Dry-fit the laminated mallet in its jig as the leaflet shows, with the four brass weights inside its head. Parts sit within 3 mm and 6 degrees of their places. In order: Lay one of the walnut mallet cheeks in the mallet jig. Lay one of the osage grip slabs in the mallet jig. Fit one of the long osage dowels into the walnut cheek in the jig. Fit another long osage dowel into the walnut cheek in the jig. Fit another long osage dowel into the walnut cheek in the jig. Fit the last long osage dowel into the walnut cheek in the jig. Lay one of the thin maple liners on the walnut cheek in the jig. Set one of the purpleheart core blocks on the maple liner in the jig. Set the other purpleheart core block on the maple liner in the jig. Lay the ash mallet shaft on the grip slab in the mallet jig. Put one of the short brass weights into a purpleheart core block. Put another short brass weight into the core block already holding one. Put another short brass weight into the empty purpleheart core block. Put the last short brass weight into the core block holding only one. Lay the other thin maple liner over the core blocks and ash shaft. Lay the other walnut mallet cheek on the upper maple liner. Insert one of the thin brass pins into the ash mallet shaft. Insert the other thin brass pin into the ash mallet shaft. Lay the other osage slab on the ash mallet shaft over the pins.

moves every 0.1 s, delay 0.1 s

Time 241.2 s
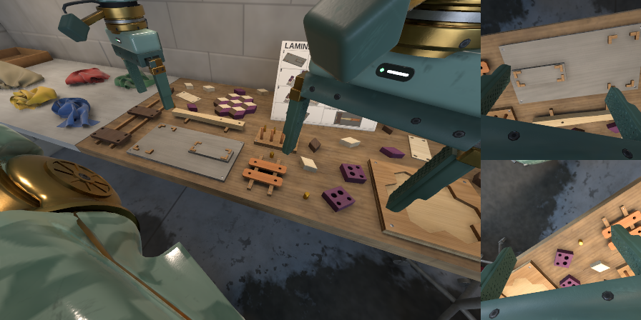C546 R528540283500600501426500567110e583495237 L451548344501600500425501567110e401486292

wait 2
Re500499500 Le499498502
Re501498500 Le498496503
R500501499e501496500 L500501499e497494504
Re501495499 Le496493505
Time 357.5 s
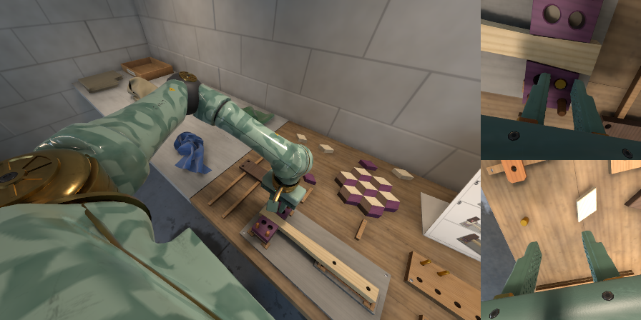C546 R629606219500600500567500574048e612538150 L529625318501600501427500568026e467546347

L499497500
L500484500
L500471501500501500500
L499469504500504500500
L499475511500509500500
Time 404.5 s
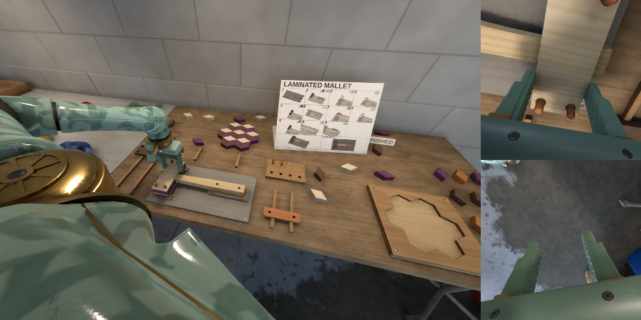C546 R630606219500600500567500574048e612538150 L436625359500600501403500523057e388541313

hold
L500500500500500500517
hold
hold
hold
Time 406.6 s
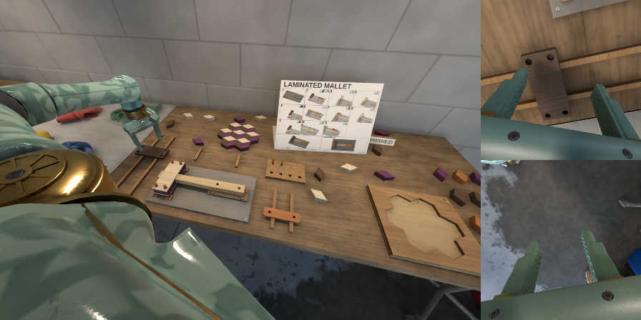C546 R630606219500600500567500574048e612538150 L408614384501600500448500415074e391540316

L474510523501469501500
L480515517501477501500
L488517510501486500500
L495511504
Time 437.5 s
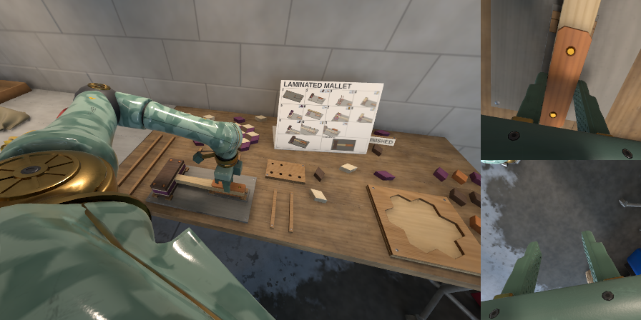C546 R630606219500600500567500574048e612538150 L490625338501600500522500598031e420550340

hold
hold
hold
L500491500
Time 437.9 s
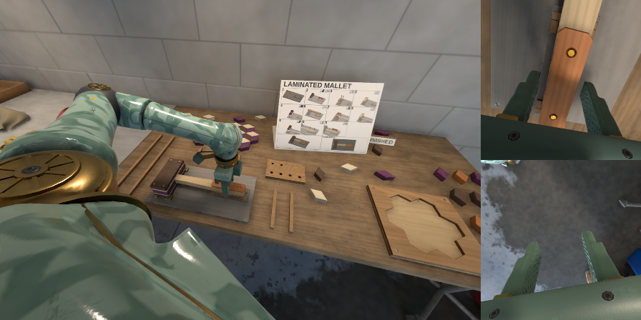C546 R630606219500600500567500574048e612538150 L490626338501600499522501598049e420550340

L500477500
L500464500
L500457501
L500455500
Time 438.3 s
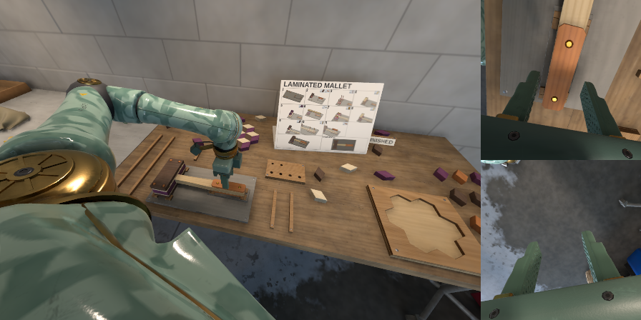C546 R630606219500600500567500574048e612538150 L490615338501600499522501598049e418547339

L501455500500499500500
L500460500
L500469500
L500480500
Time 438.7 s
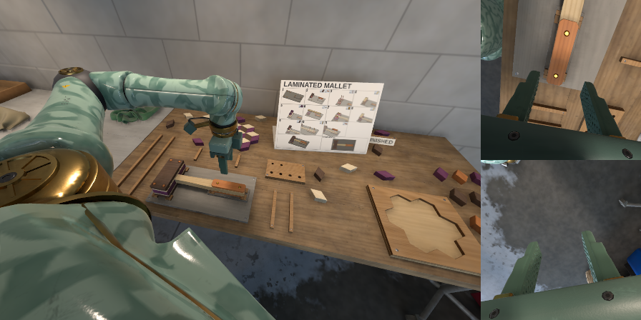C546 R630606219500600500567500574048e612538150 L490595338501600500521500598049e417541339

L500491500
hold
hold
hold
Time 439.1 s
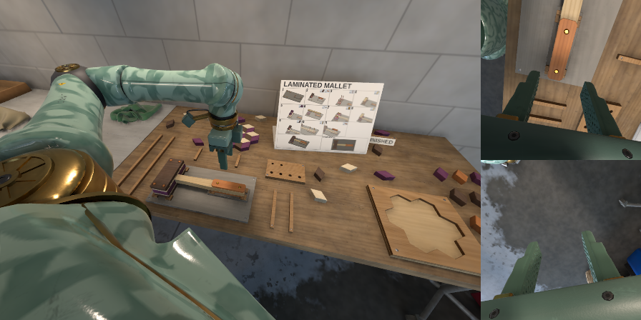C546 R630606219500600500567500574048e612538150 L490593338501600499521501598049e417540339

hold
hold
hold
hold
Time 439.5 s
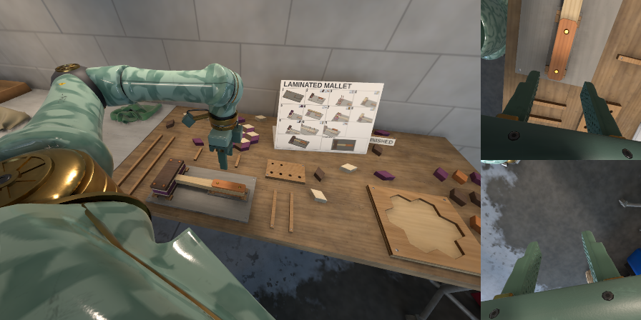C546 R630606219500600500567500574048e612538150 L490593338501600499521501598049e417540339

hold
hold
hold
hold
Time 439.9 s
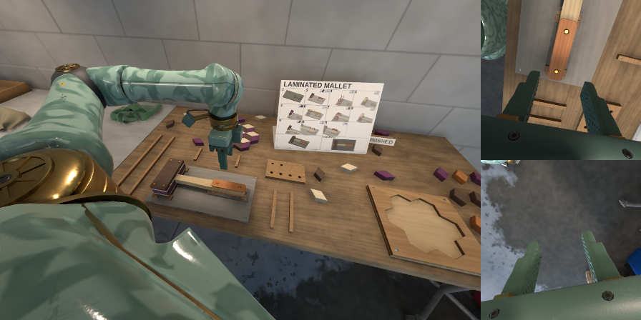C546 R630606219500600500567500574048e612538150 L490593338501600499521501598049e417540339

done
